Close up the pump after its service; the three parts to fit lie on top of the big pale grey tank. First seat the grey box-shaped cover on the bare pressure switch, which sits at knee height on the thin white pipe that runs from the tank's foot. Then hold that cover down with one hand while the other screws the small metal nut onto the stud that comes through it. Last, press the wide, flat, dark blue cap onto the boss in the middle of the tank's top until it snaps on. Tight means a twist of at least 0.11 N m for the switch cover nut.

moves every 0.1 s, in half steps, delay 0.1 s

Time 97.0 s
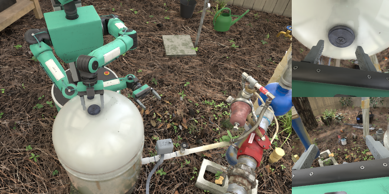C549 R519770472564507424423500436110e395769492 L446717418505594466599500516072e481689519

L498498501502500499460
L498498501500500500460
L498498501499500498462
hold
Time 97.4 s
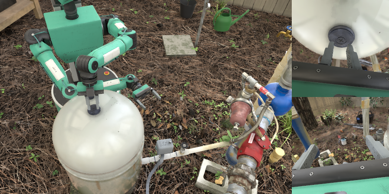C549 R519770472564507424423500436110e395769492 L446716418505594467599500516009e481689519

L498498501500500500500
hold
L498506501
L498516501
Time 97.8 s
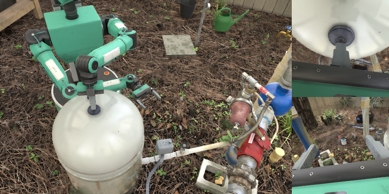C549 R519770472564507424423500436110e395769492 L446717418506594467599500516000e481689519

L498518501
L498516501
L498520501
L498526501
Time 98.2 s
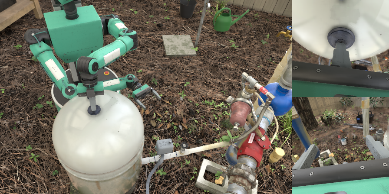C549 R519770472564507424423500436110e395769492 L446718418506594466599500516000e482690519

L498532501
L498538501
L498544501
L498548501
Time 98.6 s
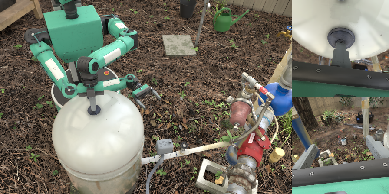C549 R519770472564507424423500436110e395769492 L446719418506593464599500516000e483690519

L498550501
hold
hold
L498532501
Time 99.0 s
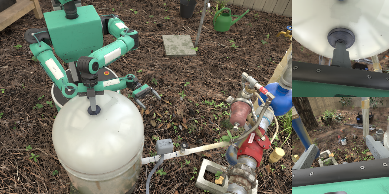C549 R519770472564507424423500436110e395769492 L446719418505593463599500516000e483691519

L498514501
L498496501
L498482501
L500480503
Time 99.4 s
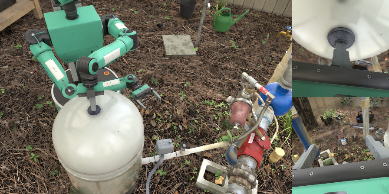C549 R520771472564507424423500436110e395770492 L446718418505594467599500516000e481690519

L497486505
hold
hold
L498498501500500500540
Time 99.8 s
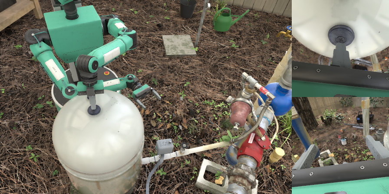C549 R519770472564507424423500436110e395769492 L446716418506594467599500516000e481689519

L498498501500500500540
L498498501500500500540
L498498501500500500540
L498498501500500500530
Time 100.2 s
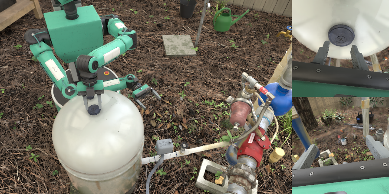C549 R519770472564507424423500436110e395769492 L446716418505594467599500516069e480689519

hold
L497502503
L497510503
L497518503497498500500
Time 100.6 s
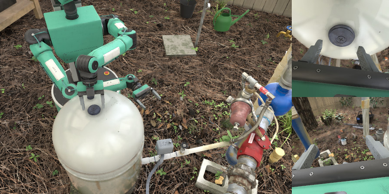C549 R519770472564507424423500436110e395769492 L445717418505594467599500515078e481689519

L498522501
L500522503
L500514503
hold
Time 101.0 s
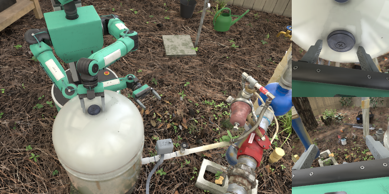C549 R519770472564507424423500436110e395769492 L446721418506594466599500516078e483691519

hold
L497498503500500500495
hold
L498498501500500500495
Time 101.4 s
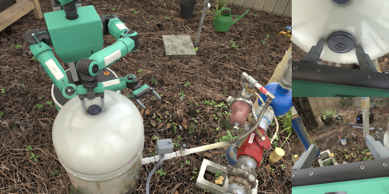C549 R519770472564507424423500436110e395769492 L445721419506594466599500516073e483691519

hold
L498498501500500500495
hold
L497498503500500500495
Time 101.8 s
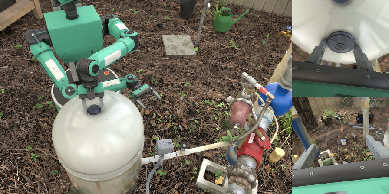C549 R519770472564507424423500436110e395769492 L446721418505594466599500517063e483691519

hold
L498498501500500500495
hold
L498498501500500500495
L498498501500500500504
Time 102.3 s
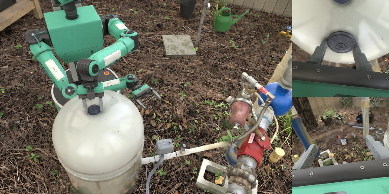C549 R519771472564507424423500436110e395769492 L445721418505594466599500517059e483691519

L498496501
hold
L498494501
hold
hold
L498494501500500500526
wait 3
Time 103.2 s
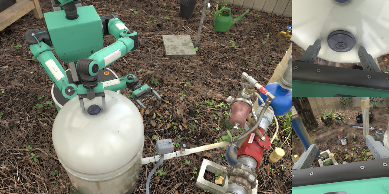C549 R519770472564507424423500436110e395769492 L445721418505594466599500517085e483691519

L498490501
L498474501
L498452510
L496432524
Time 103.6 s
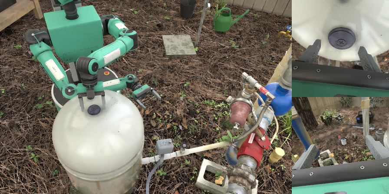C549 R519771472564507424423500436110e395769492 L445716419505594466599500517085e481689519

L493422539
L489424553
L490438552
L493456539
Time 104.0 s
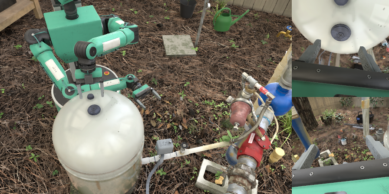C549 R519770472564507424423500436110e395769492 L444701428505594466599500517085e484680524

L496476524500500500500
hold
L498496504
hold
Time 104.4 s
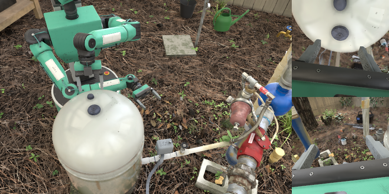C549 R519771472564507424423500436110e395769492 L444698431505594466599500517085e485679525

hold
hold
hold
hold
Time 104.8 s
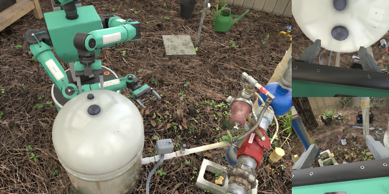C549 R519770472564507424423500436110e395769492 L444698431505594466599500517085e485679525

hold
hold
hold
hold
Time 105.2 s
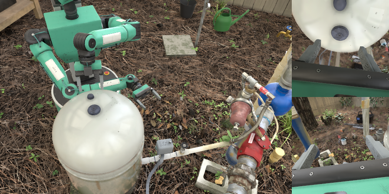C549 R519770472564507424423500436110e395769492 L444698431505594466599500517085e485679525

done
